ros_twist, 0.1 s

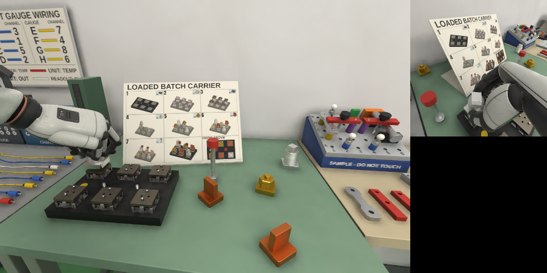R 566 271 929, 42 27 -87, 54 -84 0, 33, tips 21 37 177, 34 92 178, 9 92 178, -14 61 79, -31 60 72. Base. Camera 127 -115 1180, 91 13 -40, 14 -99 -1

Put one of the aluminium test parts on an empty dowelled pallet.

twist: {linear: {x: -0.004, y: -0.001, z: -0.012}, angular: {x: 0.00, y: 0.00, z: 0.00}}
gripper: {position: 0.018}
thumb: {thumb_x: 0.000, thumb_y: 0.000, thumb_z: 0.000}
index: {index_x: 0.000, index_y: 0.000, index_z: 0.000}
middle: {middle_x: 0.000, middle_y: 0.000, middle_z: 0.000}
ring: {ring_x: 0.000, ring_y: 0.000, ring_z: 0.000}
little: {little_x: 0.000, little_y: 0.000, little_z: 0.000}
cmd_vel: {linear: {x: 0.000, y: 0.000}, angular: {z: 0.00}}
